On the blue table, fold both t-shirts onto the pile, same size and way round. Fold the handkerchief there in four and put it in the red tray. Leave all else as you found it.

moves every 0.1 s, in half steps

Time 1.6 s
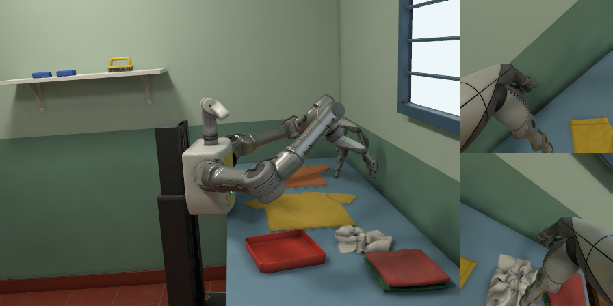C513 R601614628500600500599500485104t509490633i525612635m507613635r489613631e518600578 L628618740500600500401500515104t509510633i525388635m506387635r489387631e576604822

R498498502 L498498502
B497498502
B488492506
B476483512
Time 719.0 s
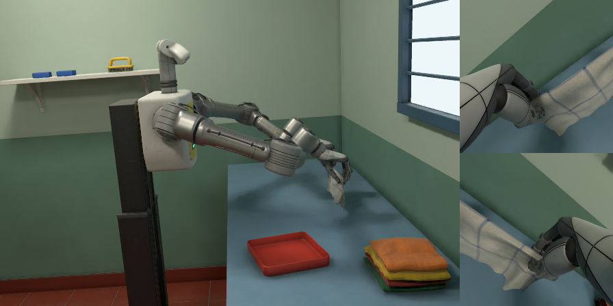C513 R601634679517599501598483504000t518546633i525561635m506561634r489556632e534586593 L601634732517598499402517503000t518455633i525440635m506439635r489444631e515578807

R507496490498500496500t500506498 L502498496500496496500t500494498
R513494485500498494500t500506498 L505496490500494494500t500494498
R519494481500496492500t500506498 L507496484500492492500t500494498
R522496475501494490500t500506498 L507496478501492490500t500494498
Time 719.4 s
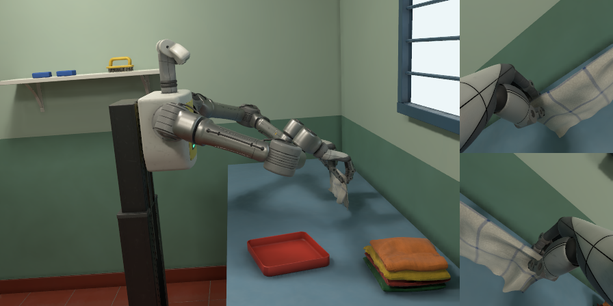C513 R604633677521598501597478506000t518546633i525561635m506561634r489556632e534586592 L603633730522598500402522499000t518455633i525440635m506439635r489444631e517581805

R522498471501494488500t500506498e491498477 L508496474503490488500t500494498
R520500469501494486500t500506498 L504500470503488488500t500494498
R520502467501492486500t500506498 L500502468501488488500t500494498
R516510467501492488500t500506498 L496508470501490488500t500494498
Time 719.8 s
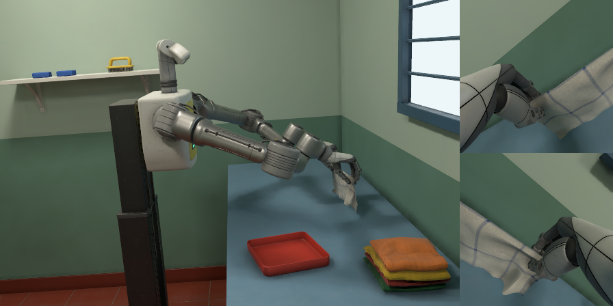C513 R609633671530595503595470511000t518546633i525561635m506561634r489556632e532586587 L604633724530595503405530492000t518455633i525440635m506439635r489444631e520586799

R510516469501492490500t500506498 L492516471501490488500t500494498
R499522476500494492500t500506498 L485522479500492492500t500494498
R485524485t500506498 L479524489t500494498
R472524492t500506498 L472524496t500494498e494514500
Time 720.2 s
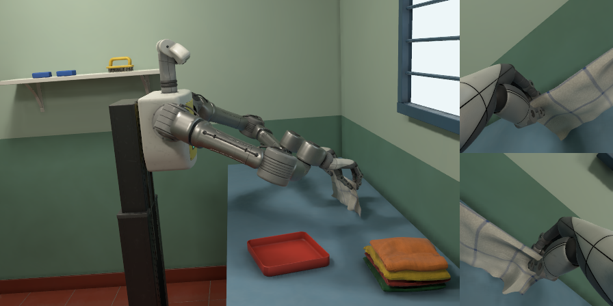C513 R609638667534594505593465514000t518546633i525561635m506561634r489556632e528589582 L601638720534594504407534488000t518455633i525440635m506439635r489444631e520593794

R466526494t500506498 L466524498t500494498
R466526494500500500500t500506498e487516489 L466524498t500494498
R466526494t500506498e488514491 L468524498t500494498
R470524494t500506498 L470524498t500494498
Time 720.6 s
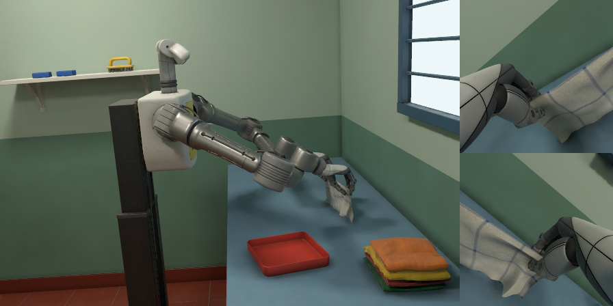C513 R602643667534594505593465515000t518546633i525561635m506561634r489556632e525593580 L595644719534594504407535488000t518455633i525440635m506439635r489444631e518596795

R470526494t500506498 L470524496t500494498
R468526494t500506498 L468524496t500494498
R468526494t500506498 L468524496t500494498
R468526494t500506498 L468524498t500494498
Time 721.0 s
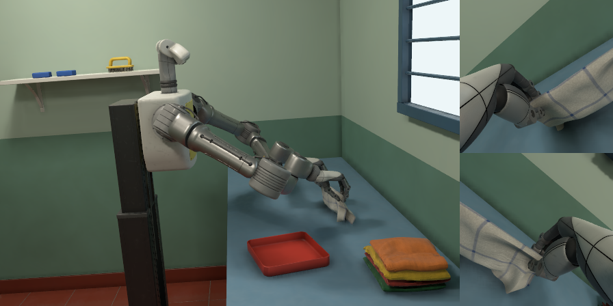C513 R596648666534594505593465514000t518546633i525561635m506561634r489556632e522597578 L589649718534594504407535488000t518455633i525440635m506439635r489444631e515601795

R468524494t500506498 L468522498t500494498e492512502
R468524494t500506498 L468522498t500494498
R470522494t500506498e488512493 L470522498t500494498
R468524494t500506498 L468522498t500494498
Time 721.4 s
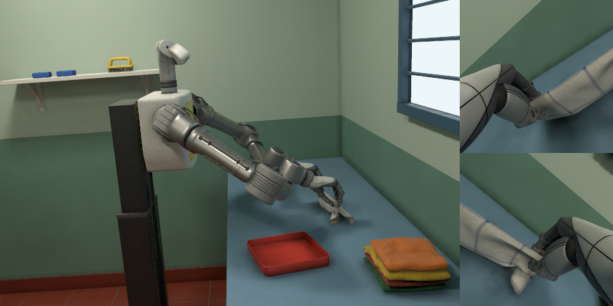C513 R590653665534594505593465514000t518546633i525561635m506561634r489556632e519601576 L583654717534594504407535488000t518455633i525440635m506439635r489444631e512604795

R468524494t500506498 L468522498t500494498
R468522494t500506498 L468522496t500494498
R466522494t500506498 L468522496t500494498
R466522494t500506498 L466520496t500494498
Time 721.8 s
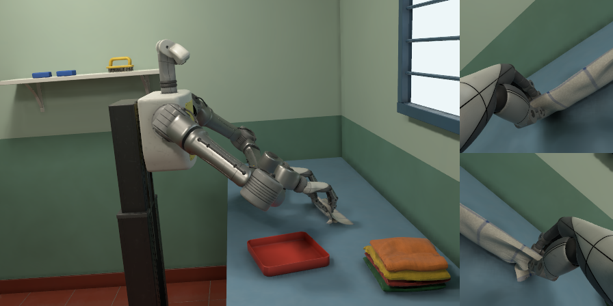C513 R583658664534594505593465515000t518546633i525561635m506561634r489556632e516605575 L576658716534594504407535488000t518455633i525440635m506439635r489444631e509608795

R466522494t500506498e484512493 L466518496t500494498e490512499
R466520494t500506498e486510493 L466518496t500494498e490510499
R466520494t500506498e484512493 L466518498t500494498e488514499
R464518494t500506498 L464520498t500494498e486516499
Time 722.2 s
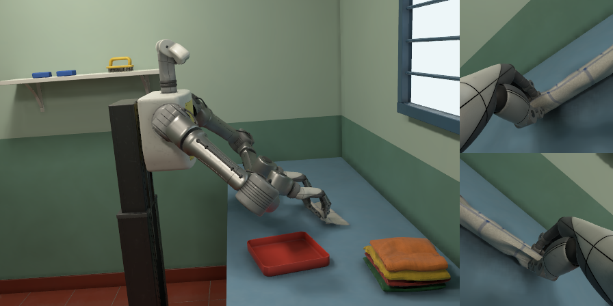C513 R577662663534594505593465515000t518546633i525561635m506561634r489556632e512608573 L569663715534594504407534488000t518455633i525440635m506439635r489444631e507611795

R464514494t500506498 L464516498t500494498e488516499
R464514494t500506498 L464512496t500494498e488514499
R464510494t500506498 L464510496t500494498
R462506496t500506498 L462508496t500494498
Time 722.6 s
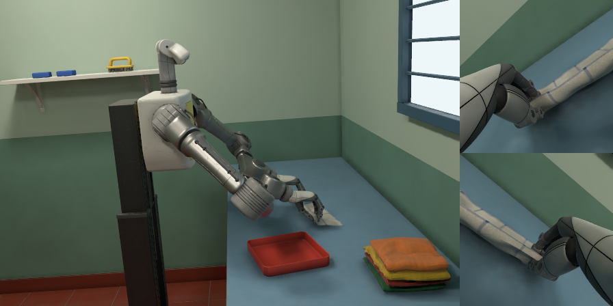C513 R569665662534594505593465514000t518546633i525561635m506561634r489556632e508611571 L562665714534594504407534488000t518455633i525440635m506439635r489444631e503615795

R460508494t500506498 L462506496t500494498
R464506494t500506498 L464504496t500494498
R468502496t500506498e490504491 L468502496t500494498
R474500496t500506498 L474502498t500494498
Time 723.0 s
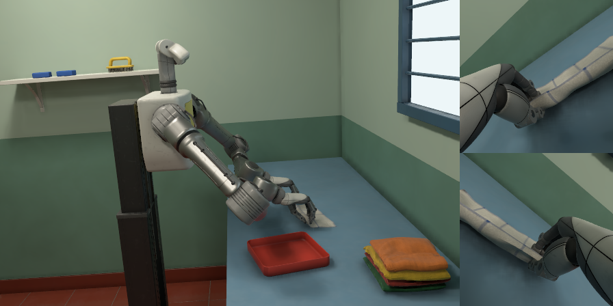C513 R562666661534594505593465514000t518546633i525561635m506561634r489556632e505613569 L555666713534594504407534488000t518455633i525440635m506439635r489444631e500618795

R480500497t500506498 L480500499t500494498e498502500
R488500497t500506498 L486498499t500494498e502498500
R494500498t500506498 Lt500494498
Rt500506498 Lt500494498
Rt500506498 Lt500494498
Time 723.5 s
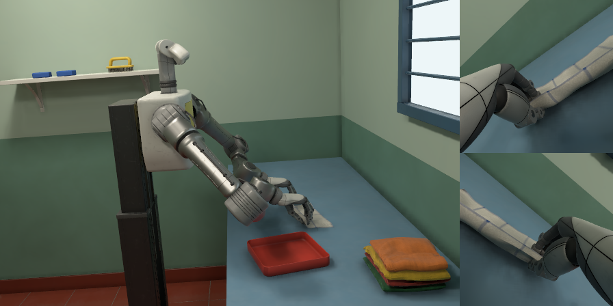C513 R560666660534594505593465515000t518546633i525561635m506561634r489556632e504613569 L553666713534594504407534488000t518455633i525440635m506439635r489444631e500618794

Rt500506498 Lt500494498
R498498500500500504500t500504499i499496499m500499500r500501500 L498498502500502502500t500495498i499504499m500502499r500499500
R496498498500500508500t499500500i499498500r500503500 L496498502500502508500t499500500i500502500m500501500r500497500
R496496498499498512500t498492501i500504501m500504501r500508500 L496498502499502512500t499508501i500496500m500496500r500491500
R496496500499498512500m500503500r500506500 L496498500499500512500i500496501m500497501r500493500
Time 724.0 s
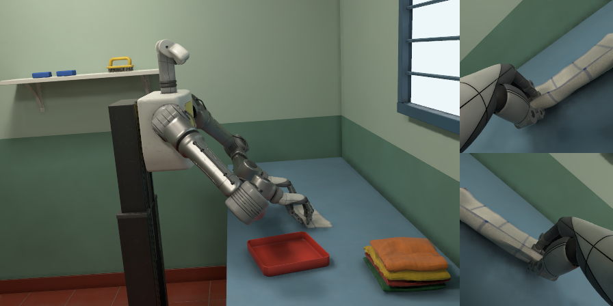C513 R560666660529596504594470515001t517544633i525561635m506561635r489560632e504612568 L552667713530595504405530489001t517457633i525440635m506439635r489441631e500617795

R494496500499500512500t499492501i500504500m500504500r500506500 L494496498499500512500t499508502i500495501m500495501r500493500
R492496500499500512500i500503500m500502500 L494496498499500512500t499505501i500497501
R492496500499500512500t499496500i500503500m500503500r500504500 L494496500499500512500t499504500i500497500m500496500r500496500
R494496500497500512500 L492496500497500512500i500497500
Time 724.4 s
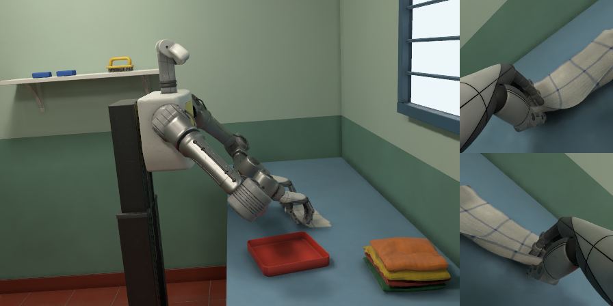C513 R558666660521598504597479515014t516536634i525566635m506565635r489566632e506610568 L551666713521598503403521488015t516465635i525434636m506434636r489434631e501616796

R494496500497500512500t499497500i500503500m500503500r500504500 L492496500497500510500i500498500
R492496500497500512500 L492496500499500510500
R490496499499500512500t499497500i500503500m500504500r500503500e514484501 L492496500499500512500t500503500i500497500m500497500r500497500
R492496500499500512500i500503500r500502500e514482501 L492496498499500512500
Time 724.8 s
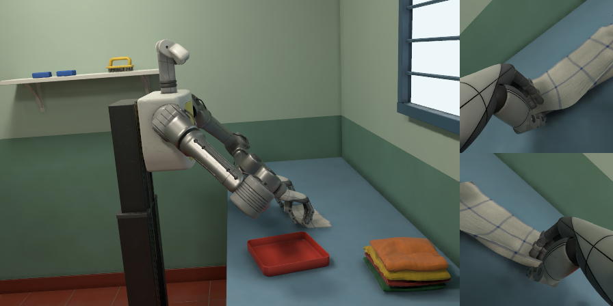C513 R557666660512599502598488516020t516533634i525569635m506569635r489570632e508607568 L549666713513599502402513488019t516467634i525432636m506432635r489431631e502615796

R492496500497500510500t499496500i500503500m500503500r500503500e514486503 L492496498499500512500t499503500i500497500m500497500r500497500
R492496500497500510500t500498500 L492496500499500512500i500498500
R490496499497500512500t499497500i500503500m500503500r500503500 L490496501499500512500t500503500i500497500m500497500r500497500e510488503
R490494499499500512500t499494500i500506500m500506500r500506500 L490494499499500512500t499506500i500494500m500494500r500494500
